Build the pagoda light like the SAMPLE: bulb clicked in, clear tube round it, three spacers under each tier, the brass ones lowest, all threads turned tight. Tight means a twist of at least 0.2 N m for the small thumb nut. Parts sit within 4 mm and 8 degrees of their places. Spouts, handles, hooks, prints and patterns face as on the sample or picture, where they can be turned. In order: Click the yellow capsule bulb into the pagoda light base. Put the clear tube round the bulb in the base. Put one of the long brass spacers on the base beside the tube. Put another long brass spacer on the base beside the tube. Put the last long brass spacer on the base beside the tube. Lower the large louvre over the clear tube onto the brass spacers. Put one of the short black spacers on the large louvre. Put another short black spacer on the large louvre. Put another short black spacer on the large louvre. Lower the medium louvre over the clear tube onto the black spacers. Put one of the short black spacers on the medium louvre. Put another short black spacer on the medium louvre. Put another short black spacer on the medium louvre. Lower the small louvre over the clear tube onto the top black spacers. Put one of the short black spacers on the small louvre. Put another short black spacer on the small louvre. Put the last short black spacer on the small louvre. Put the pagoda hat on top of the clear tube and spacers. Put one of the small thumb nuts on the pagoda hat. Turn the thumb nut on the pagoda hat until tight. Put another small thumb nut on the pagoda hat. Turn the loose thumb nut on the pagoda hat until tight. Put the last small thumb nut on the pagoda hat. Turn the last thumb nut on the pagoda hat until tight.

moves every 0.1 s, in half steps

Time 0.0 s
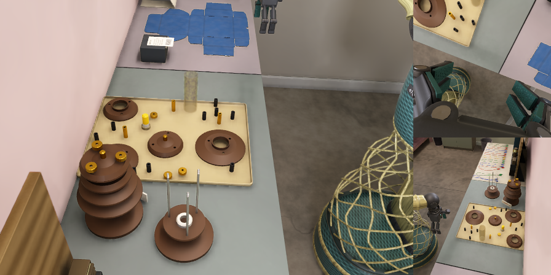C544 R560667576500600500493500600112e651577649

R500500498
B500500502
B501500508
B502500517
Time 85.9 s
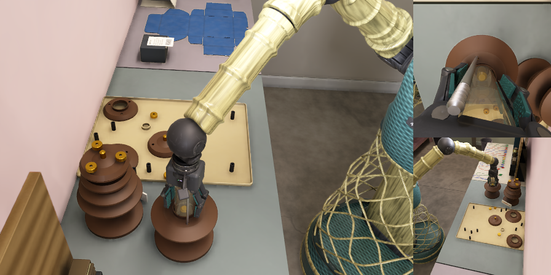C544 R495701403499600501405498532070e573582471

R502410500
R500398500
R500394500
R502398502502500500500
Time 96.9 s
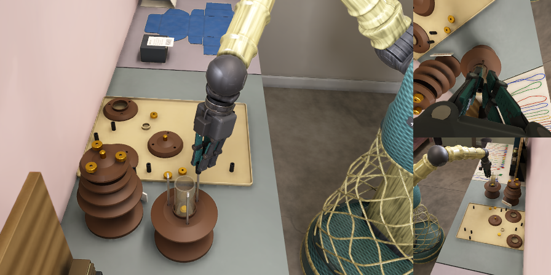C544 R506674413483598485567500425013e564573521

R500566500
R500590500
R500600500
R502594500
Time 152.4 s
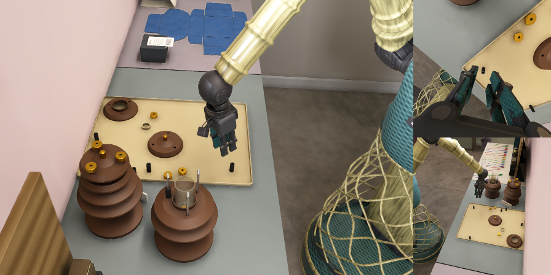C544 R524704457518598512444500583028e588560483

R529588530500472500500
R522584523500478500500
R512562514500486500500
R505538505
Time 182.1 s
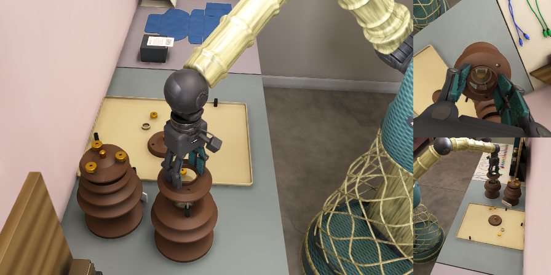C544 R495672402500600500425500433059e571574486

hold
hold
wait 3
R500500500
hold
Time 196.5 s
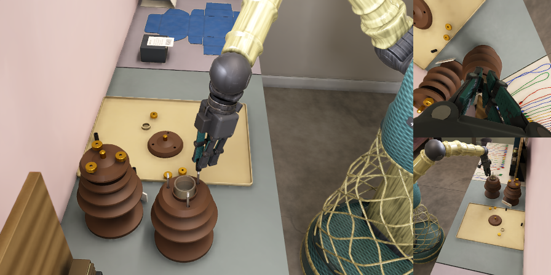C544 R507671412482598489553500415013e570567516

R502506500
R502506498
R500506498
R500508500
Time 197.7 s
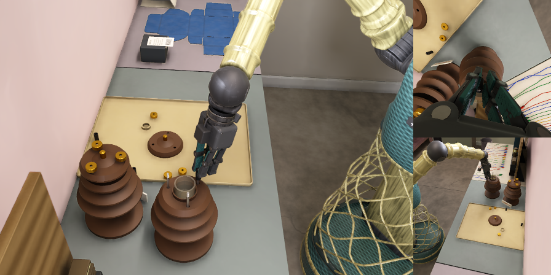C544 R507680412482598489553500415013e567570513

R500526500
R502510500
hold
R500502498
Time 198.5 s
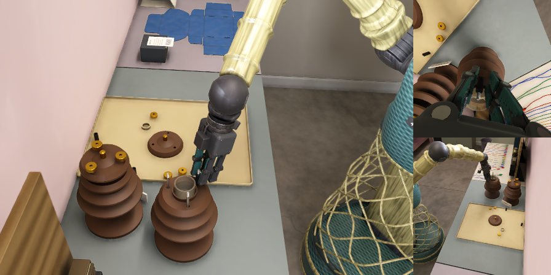C544 R507684412481598488553500415024e567571512

R500498500
hold
hold
hold
R500484500
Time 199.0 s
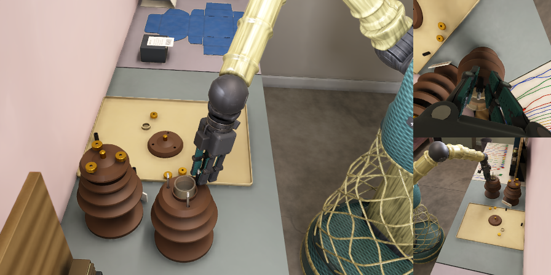C544 R507684412481598488553500415024e567571512

R500464500
R500436500
R497422506500504500500
R477440526500522500500e515480517
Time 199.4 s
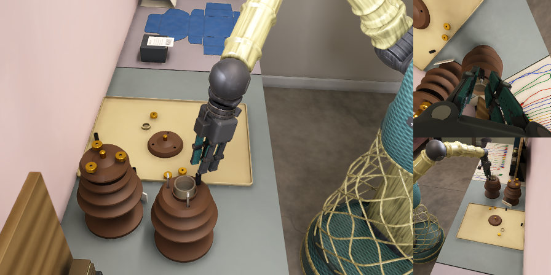C544 R506672412481598488552500414024e570567515

R455470546500544500500e513486507
R441492556500560500500
R443502554500568500500
R450504552502572500500
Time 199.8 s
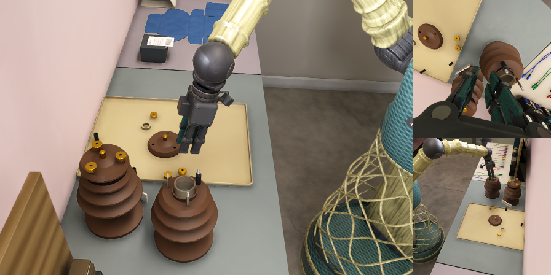C544 R495668424479598496513499401024e573564514

R452508550502574500500
R453510546502574500500
R455514544500572500500
R460512541500572500500
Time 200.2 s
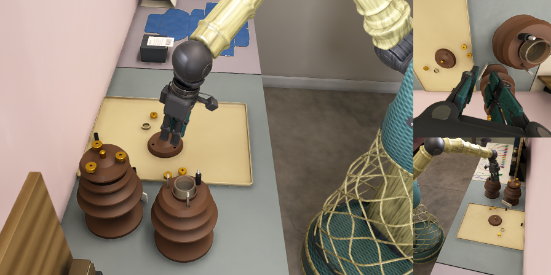C544 R485671434481598508459500409024e574565506

R462512542502572502504
R462514540502572500500
R462514538502572500500
R460514537502572500500
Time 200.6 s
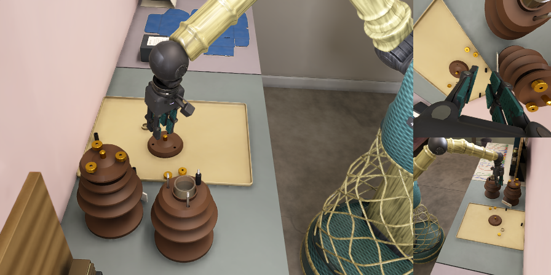C544 R477673442487598517421500439028e572569497

R462514538502572502500
R465514536500572502500
R467514534500572500500
R467516536500572500500
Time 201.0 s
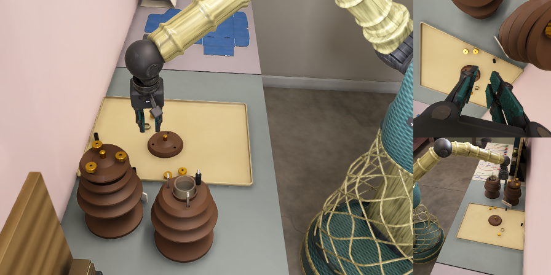C544 R468677451499598521400500496028e567577492

R465516534500572500500
R467516534500572500500
R467516533502572500500
R467518534502572500500
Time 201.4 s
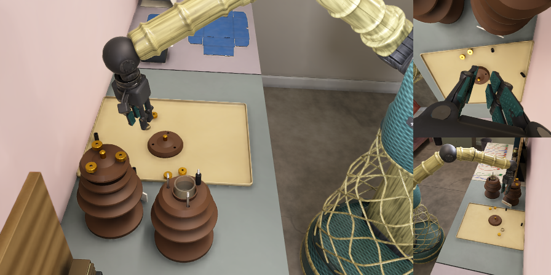C544 R461680459511598519413500549028e561586490

R467518533500572500500
R467518533500572500500
R467518533500572500500
R467518533500572502500
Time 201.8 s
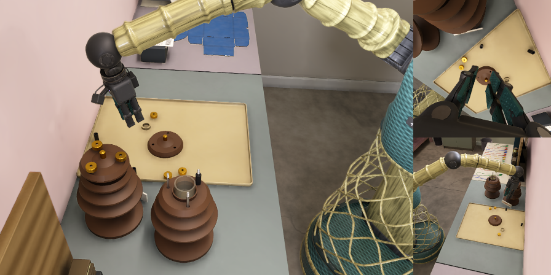C544 R453684466519598511452500587028e554597492

R467520533500572502500
R467520533500572500500
R465520532500572500500
R465522534500572500500
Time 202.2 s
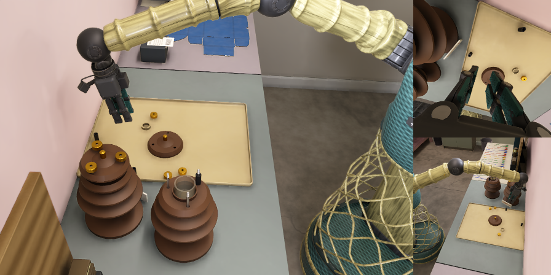C544 R446689473522598499504500600028e548605497

R465522532500572500500
R467524533500572500500
R465526532500572502500
R465526534500572502500
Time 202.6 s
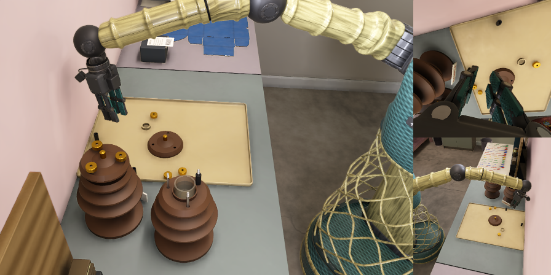C544 R438695481518598488556500583028e545612502

R465526534500572500500
R465530534500572500500
R463534536500574502500
R463536534500572502500
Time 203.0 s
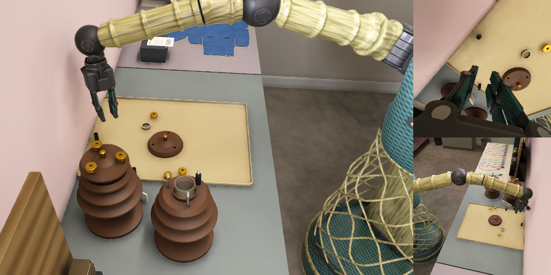C544 R430701488509598480591500541028e542617507

R463540536502572500500
R463546536502572500500
R463554536500572502500
R467562533500570502500
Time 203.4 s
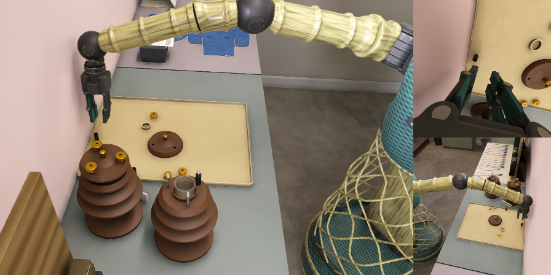C544 R422712496498598479599499488028e540625509

R473564525500564502500
R483554513500542502500
R493538505502520502500
R500518502
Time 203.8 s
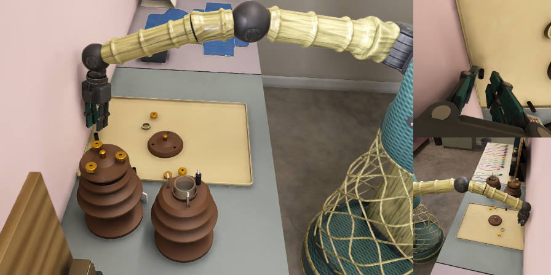C544 R418723500490598481590501456028e538631509

R500508500
hold
hold
hold
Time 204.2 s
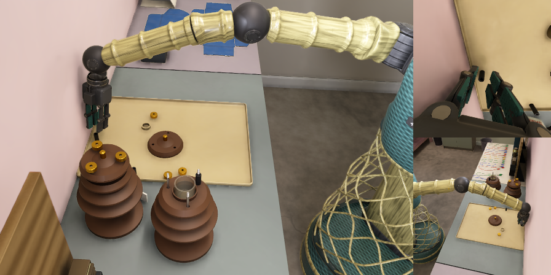C544 R417724501490598481590501456028e538632509

hold
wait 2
R503498496
hold
hold
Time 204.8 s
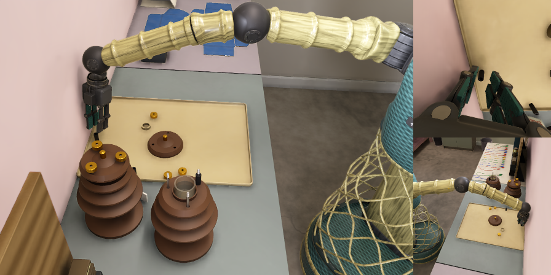C544 R418724500490598481590501456028e538631509

R500498500
hold
R500502500
R502510498
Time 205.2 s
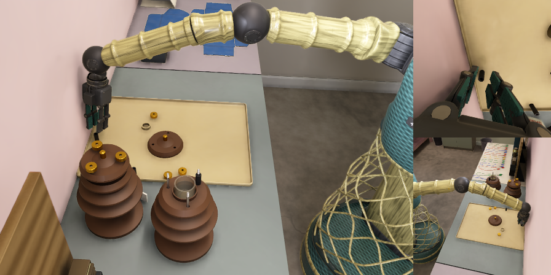C544 R417725500490598481590501456028e538632509

R502522498
R500534498
R500534500
R502524500
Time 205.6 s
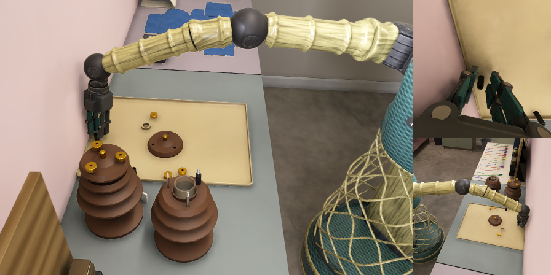C544 R417731500490598482590501456028e537636509

R502510498498500500493
R500506498
hold
hold
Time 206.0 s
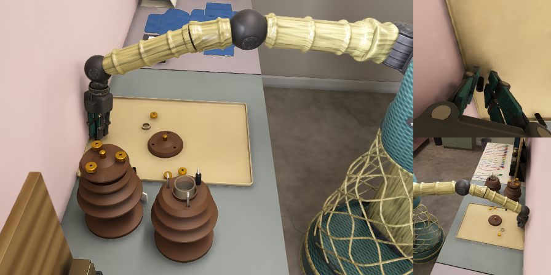C544 R417733500490598481590500456021e537637509

R502498498500500498488
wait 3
R500500498500500500495
hold
hold
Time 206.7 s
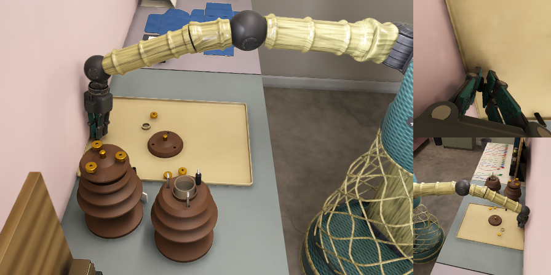C544 R418733500491598481590500456013e537638509

R500484500
R502464498
R506430491500492500500
R514406482502482500500
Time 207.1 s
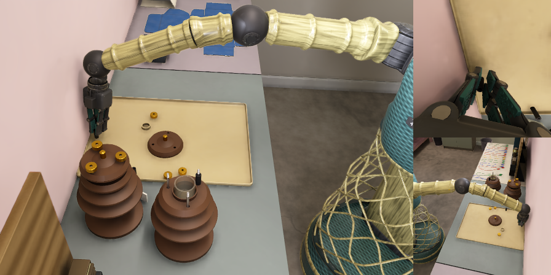C544 R418726499491598480591500458013e538632509

R522398468502474500500
R531402457500470498500
R536410448500466498500
R540416440500462500500
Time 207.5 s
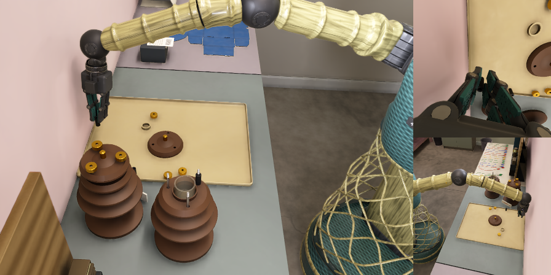C544 R424705491495598479598500479013e543616506

R544422437500462500500
R544428437500462498500
R544436437500462498500
R542446437500462498500
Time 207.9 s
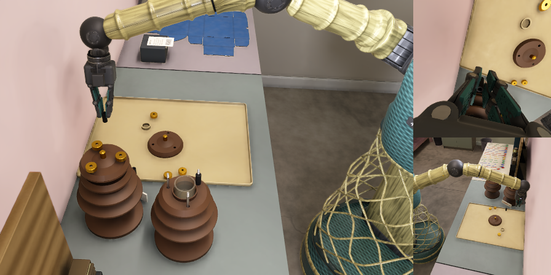C544 R433689477501598479600500507013e549603500

R543448435500462500500
R545452435500462500500
R545452435500462498500
R545456435500462498500
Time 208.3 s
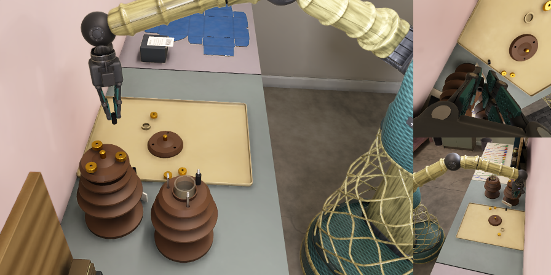C544 R442678463507598481593500536013e554595495

R545458433500462500500
R547460434500464500500
R548460430500464498500
R548462428500462498500
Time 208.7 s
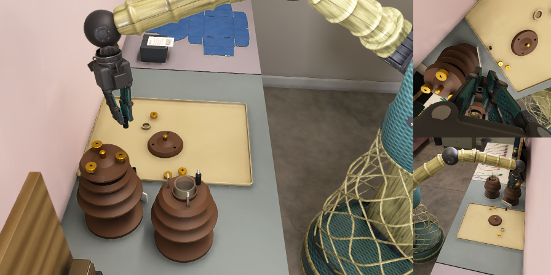C544 R452669449512598484580500560013e559590489

R551468426500462500500
R553468423498462500500
R556468419500462498500
R557474415500464498500e529492453
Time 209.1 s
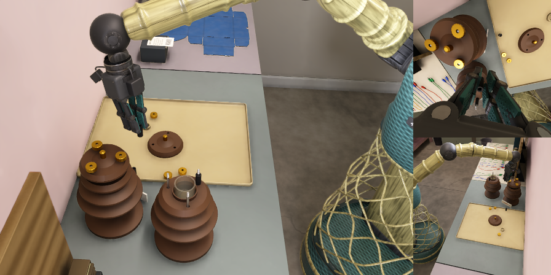C544 R464662432517598488559500581013e565586481

R560484410500466500500
R562494410500466500500
R556514419500470500500
R546534431498478498500
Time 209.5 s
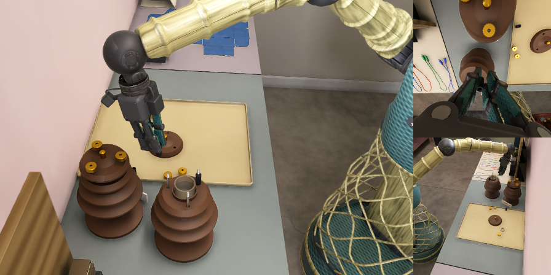C544 R475661415519598492539500592013e571585470

R526542460498488498500
R508534487
R502518500
R502508500
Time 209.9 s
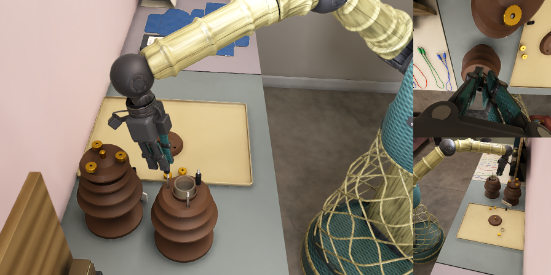C544 R480669408521598493532500595013e572587467

hold
hold
hold
hold
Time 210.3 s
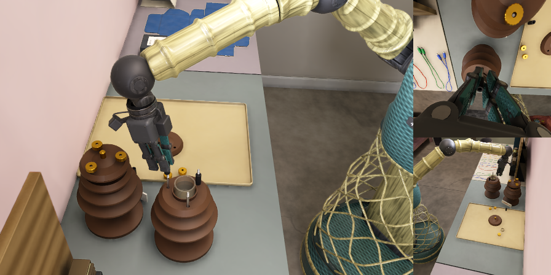C544 R480669407520598493532500595013e572587467

hold
hold
R500500502
hold
hold
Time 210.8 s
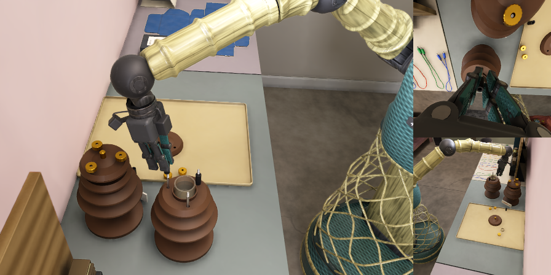C544 R480669408520598493532500595013e571587467

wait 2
R502504498
R502506498
R502508500
R502506500
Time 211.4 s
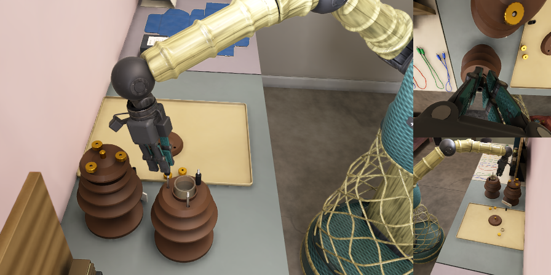C544 R480671408521598493532500595013e571587467

R500506500
R500506500
R500508500
R500506500
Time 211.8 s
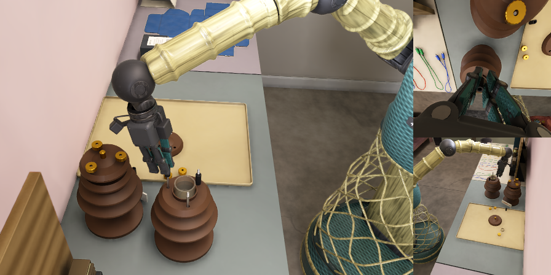C544 R480672408520598493532500595013e571587467

R502504500
hold
hold
hold
R500508500
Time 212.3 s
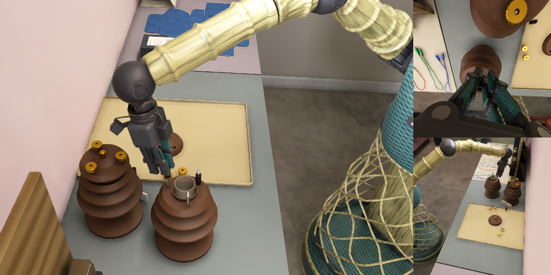C544 R480673408520598493532500595013e571587467

R500520500
R500538500
R500548500
R500542500
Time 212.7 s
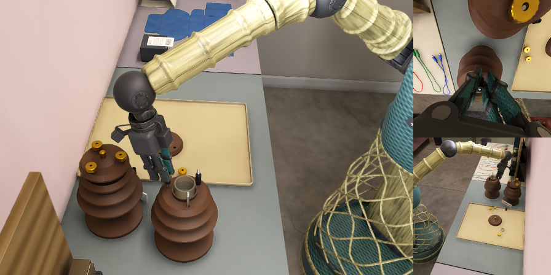C544 R480680408521598493532500595013e570590466

R500526500
R500510500
R502502500
hold
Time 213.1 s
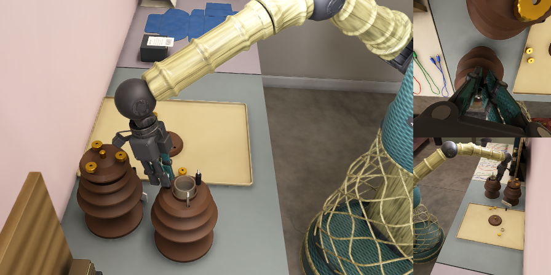C544 R480683408520598493532500595013e569591466

hold
R500502500500500500510
hold
hold
hold
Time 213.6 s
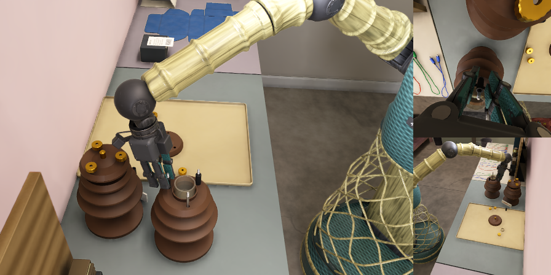C544 R480684408521598493532500595023e569591466

R502498498
hold
hold
hold
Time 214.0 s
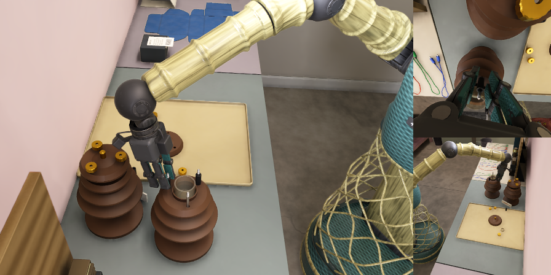C544 R480684408520598493532500595023e569591466

R500484500
R500466500
R502438502
R499418508500502500500
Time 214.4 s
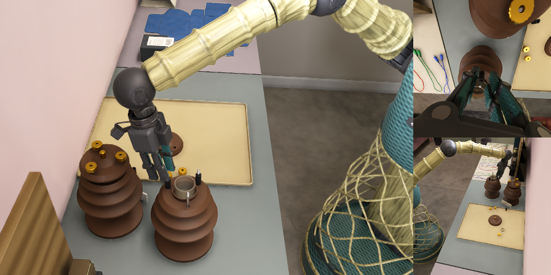C544 R480674408520598493532500595023e571588467

R486418530500514500500
R473432556500528500500
R463460578500536500500
R457484590500540500504
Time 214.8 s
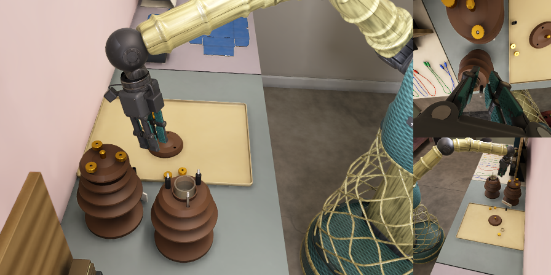C544 R474662421518598489552500586024e571582474

R456508591500544500500
R457524590500548500500
R460540582500550500500
R463552577502550500500
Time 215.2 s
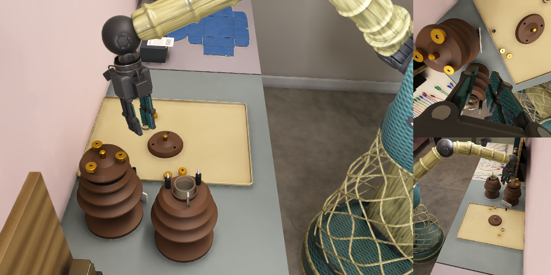C544 R465669440513598483579500561027e568580483

R467560567502550500500
R470568562500552500500
R475576556500550500500
R479584549502550502500
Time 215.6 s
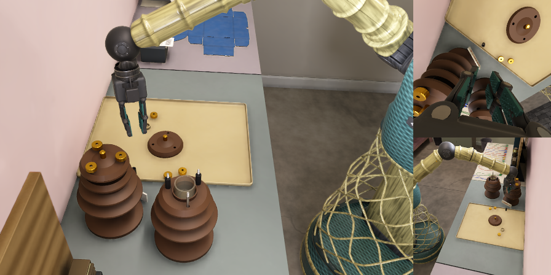C544 R458685453506598479596499527027e565583487

R480590539502550502500
R484594532500548500500
R487596526500544500500
R492600521502542502500
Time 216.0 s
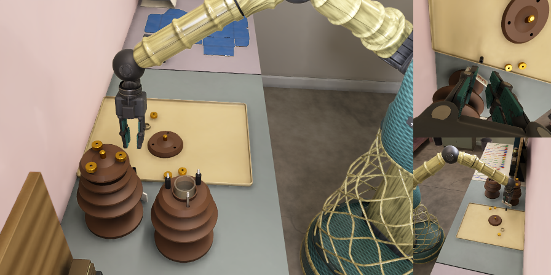C544 R455706460499598478600499492027e560590485

R495598513502538502500
R497590506500530502500
R500566502500518500500
R502540502500508500500
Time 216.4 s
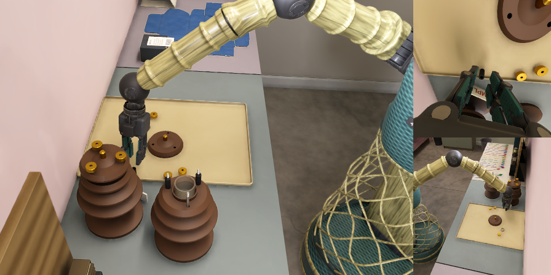C544 R454723462495598479596499473027e557598482

R500516500
R502504498
R502500498
hold
hold
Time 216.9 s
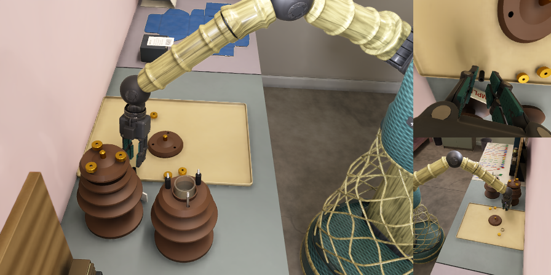C544 R454724462494598479596500473027e556599482

R502506498
R504516499
R504530499e496518489
R502536498e494522489
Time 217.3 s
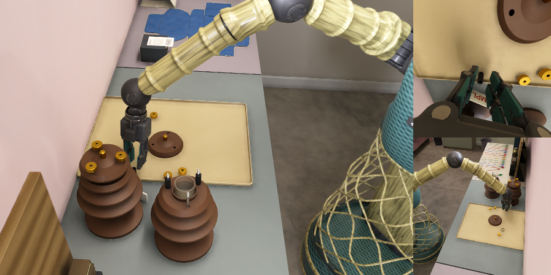C544 R455728462494598479596500473027e556601481

R500530498e493520493
R500516500500502500493e496510501
R502508500
hold
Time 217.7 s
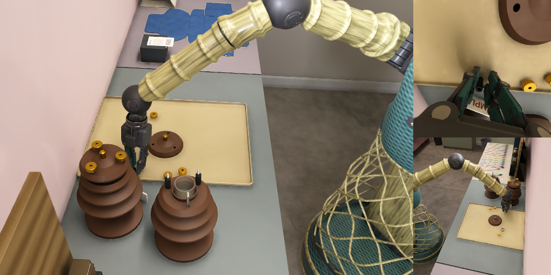C544 R455733462494598479596500472020e554604480

R500502498
R500500498500500500489
R500500500
hold
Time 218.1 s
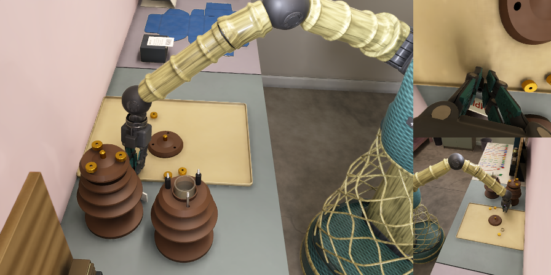C544 R454733461494598479596500472013e554605480

hold
R502498500500500500496
R502498500500500500504
hold
R500500498
